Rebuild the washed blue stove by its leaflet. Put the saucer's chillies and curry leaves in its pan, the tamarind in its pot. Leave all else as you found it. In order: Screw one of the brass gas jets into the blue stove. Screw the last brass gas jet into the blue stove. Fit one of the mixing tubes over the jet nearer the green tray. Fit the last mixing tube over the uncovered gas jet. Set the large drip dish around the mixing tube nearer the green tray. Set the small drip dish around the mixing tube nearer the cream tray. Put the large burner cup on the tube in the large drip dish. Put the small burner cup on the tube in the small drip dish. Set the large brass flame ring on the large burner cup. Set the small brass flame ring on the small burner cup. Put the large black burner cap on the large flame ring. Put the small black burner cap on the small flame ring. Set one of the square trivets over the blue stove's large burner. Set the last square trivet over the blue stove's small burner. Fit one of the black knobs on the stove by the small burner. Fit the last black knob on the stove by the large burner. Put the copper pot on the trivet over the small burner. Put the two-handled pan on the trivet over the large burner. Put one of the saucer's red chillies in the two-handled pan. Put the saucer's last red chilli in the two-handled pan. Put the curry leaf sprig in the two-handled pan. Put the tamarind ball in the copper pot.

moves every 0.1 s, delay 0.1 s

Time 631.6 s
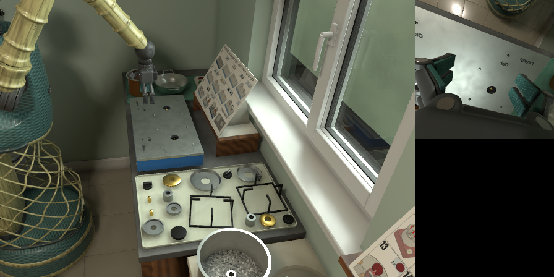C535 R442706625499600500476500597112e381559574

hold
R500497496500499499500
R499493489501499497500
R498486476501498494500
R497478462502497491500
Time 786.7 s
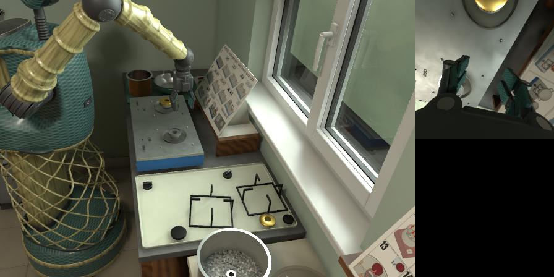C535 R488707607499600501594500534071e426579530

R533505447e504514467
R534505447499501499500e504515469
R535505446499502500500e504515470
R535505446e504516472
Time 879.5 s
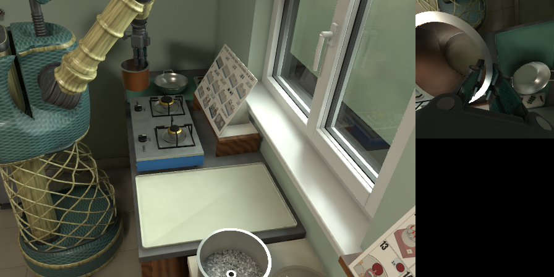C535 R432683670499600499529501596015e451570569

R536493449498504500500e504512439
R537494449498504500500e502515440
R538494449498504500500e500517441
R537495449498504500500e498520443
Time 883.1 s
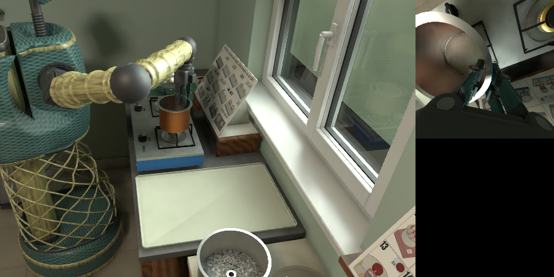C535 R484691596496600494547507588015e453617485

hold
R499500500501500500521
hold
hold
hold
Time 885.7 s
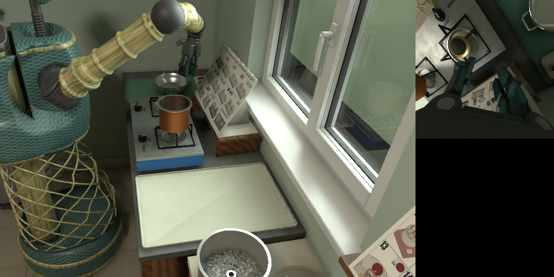C535 R487691669483598488565520573048e473593562

R502518561499505502500e507516562
R502518560499505502500e505519562
R503518559498506502500e502522561
R503519560498506502500e500525562
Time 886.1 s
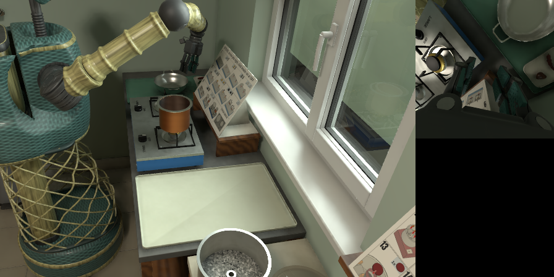C535 R488699695478597485570526567048e476599590

R503519561498506502500e497529562
R503518560498506501500e494530561
R502518560498506501500e492534560
R502519560498506501500e489538561
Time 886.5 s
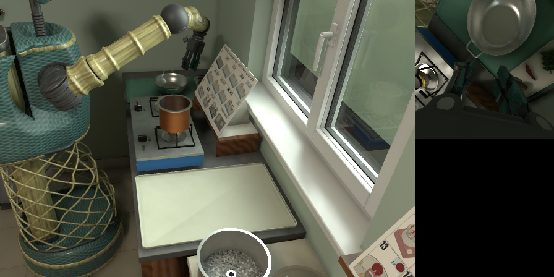C535 R489706720474595483575531559048e475611617

R503520560497506501500e484544562
R502522557497505501500e480548561
R498528545498504501500e482544548
R494534530499504500500e488536532
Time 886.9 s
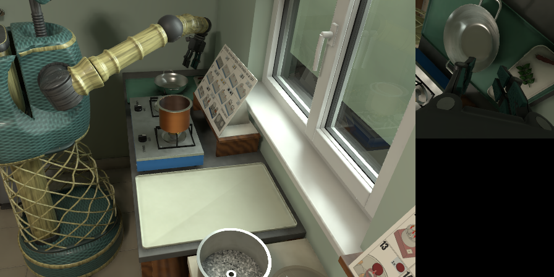C535 R490715745470593481578536552048e468630644

R495530512
R496521502
R498510499
R499504499500500500500
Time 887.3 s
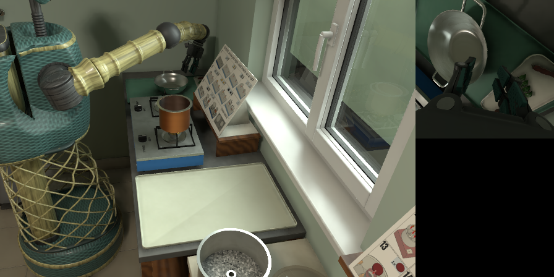C535 R487726751470593481579536549048e465640652

hold
hold
R496504497500499500482
R493509495
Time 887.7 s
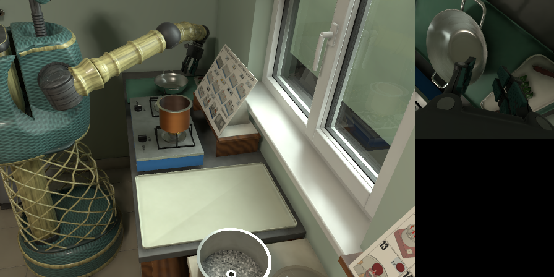C535 R487726750470593481579536550048e465641653

R492514495500498500500
R493517495
R493519495
R493519495e505506496
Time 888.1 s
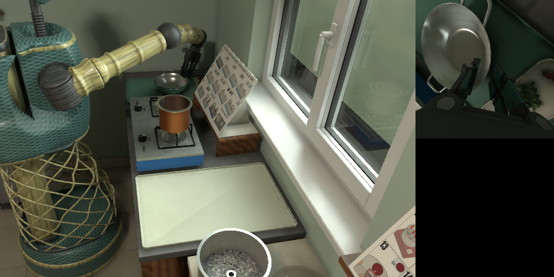C535 R484733748470593480578536551030e466640651

R495515496
R496512498
R498506499
hold
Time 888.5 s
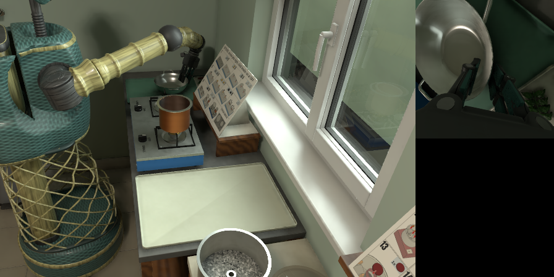C535 R482739747470593480578536551030e468643650

hold
R500500500500500500470
hold
R499500500
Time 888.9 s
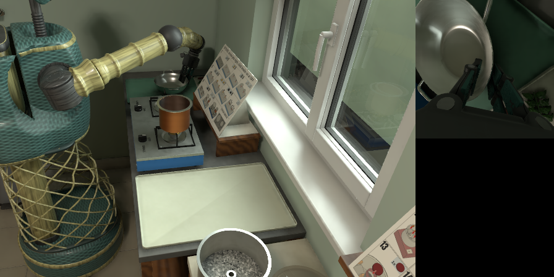C535 R482739747470593480578536551014e468643650

hold
hold
hold
R500498500500500501500
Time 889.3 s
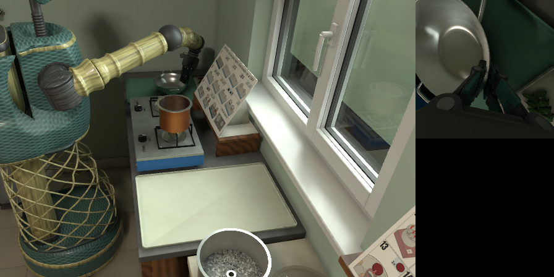C535 R482740747471594481578535551007e468642650

hold
R501494501
R503488502
R507475502
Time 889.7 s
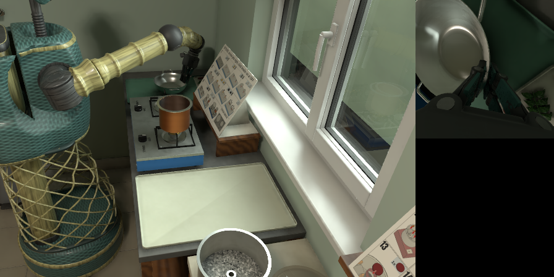C535 R482738747471594481578535552007e467641650

R510460500e499488498
R511450490e503477487
R509451474499499501500e508466473
R505458459e513461460
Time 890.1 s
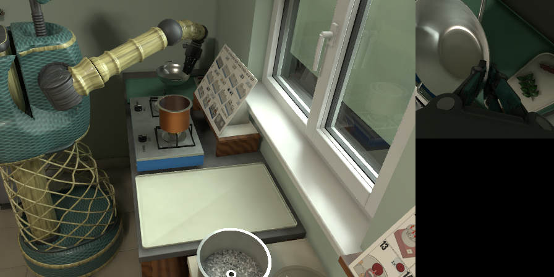C535 R487720742471594481578535552007e469631644

R500468449e515461451
R498475444e514463447
R497478442499499502500e511466447
R496479442e509469447
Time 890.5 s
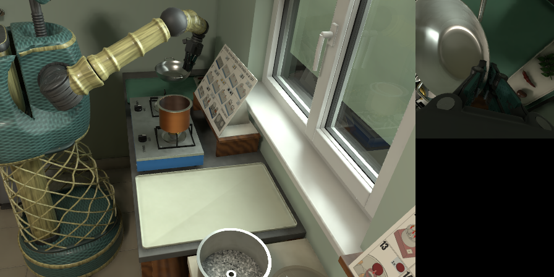C535 R486708720472594481578534553007e474613621

R496479441498499502500e507473447
R496479441498499502500e504474446
R496480442498499502500e502477446
R496479441e500479445
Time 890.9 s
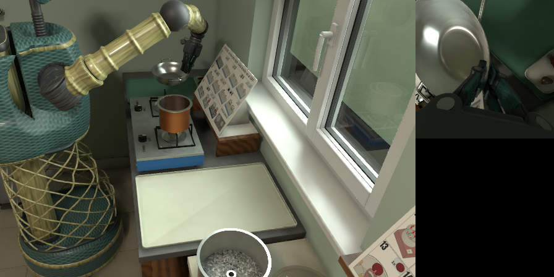C535 R485701698472594481577534554007e476604604

R496479441498499502500e498481445
R496481442e496484445
R496482443499499501500e494486445
R496492451e496493454
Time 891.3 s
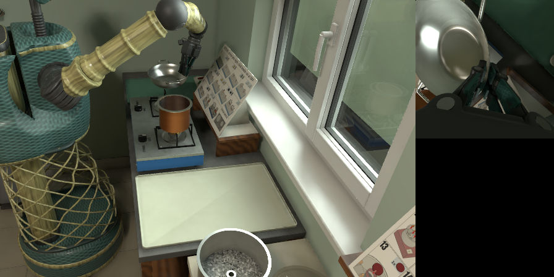C535 R483693673472594480576534555007e475595579

R497507463e500501469
R498518476498500502500e504506484
R499520489e506508496
R499513497e505506502
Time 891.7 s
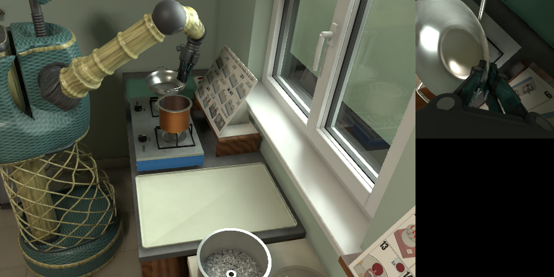C535 R482697659472594480576535556007e474594564

R499505500
hold
hold
hold
hold
